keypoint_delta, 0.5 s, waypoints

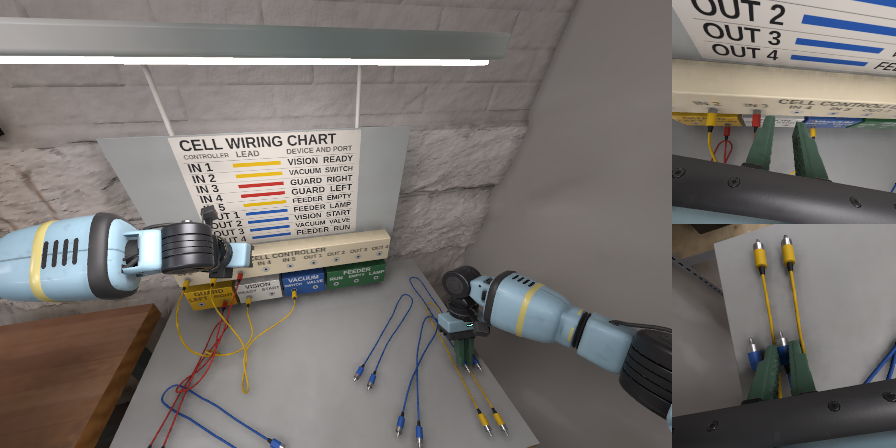R 333 617 282, 8 87 -48, -99 0 -16, 13. L -233 388 408, 0 75 67, 100 -1 1, 21. Base. Head 0 34. Camera 641, 0 56 83, 100 0 0

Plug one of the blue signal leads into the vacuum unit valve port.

R427464514449498491474499510 L500499500 B500500500
